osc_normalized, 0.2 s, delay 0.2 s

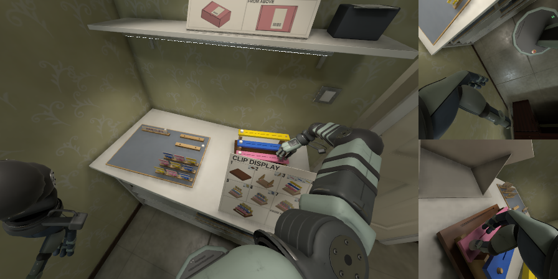R 349 -590 102, 1 0 -100, 32 95 0, 25, tips 13 21 104, 20 58 106, 5 59 106, -8 34 55. L 264 249 338, -71 44 -55, -62 0 79, 81, tips 13 10 103, 18 -89 104, 3 -90 105, -11 -90 102. Base. Head -26 47. Camera 123 -35 718, 61 -30 -73, -43 -90 0

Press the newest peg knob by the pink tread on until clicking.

[-0.006, 0.009, -0.024, 0.000, 0.000, 0.000, 0.38, 0.000, 0.000, 0.000, 0.000, 0.000, 0.000, 0.000, 0.000, 0.000, 0.000, 0.000, 0.000, -0.003, 0.007, -0.001, 0.000, 0.000, 0.000, -1.00, 0.000, 0.000, 0.000, 0.000, 0.000, 0.000, 0.000, 0.000, 0.000, 0.000, 0.000, 0.000, 0.000, 0.000, 0.000, 0.000, 0.000]
